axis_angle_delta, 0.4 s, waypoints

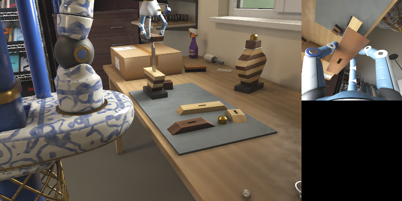R 400 293 290, 4 16 -99, -100 1 -4, 46, tips 0 -44 147, 18 16 144, -19 16 144. Base. Camera 28 -791 431, 29 89 -36, 94 -33 -4

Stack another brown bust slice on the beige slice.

position: 0.5 -0.5 -0.1; rotation: -0.80 -0.60 -0.04 0.9; gripper: 3.1; thumb: 0.0 2.3 -0.6; index: -0.3 -1.6 -0.5; middle: 0.3 -1.3 -0.4
base: 0.0 0.0 0.0
